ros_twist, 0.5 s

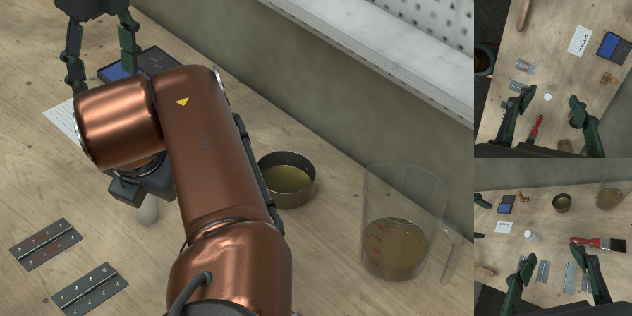R 584 -53 225, 39 30 -87, 40 -91 -13, 80. L 646 164 252, 0 0 -100, 99 12 0, 80. Camera 186 -623 950, 48 53 -69, 74 -67 1

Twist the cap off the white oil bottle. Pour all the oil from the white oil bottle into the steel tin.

right_twist: {linear: {x: 0.030, y: 0.107, z: -0.147}, angular: {x: 0.37, y: -0.71, z: 0.60}}
right_gripper: {position: 0.080}
left_twist: {linear: {x: 0.008, y: -0.085, z: -0.092}, angular: {x: -0.01, y: 0.00, z: -1.99}}
left_gripper: {position: 0.080}
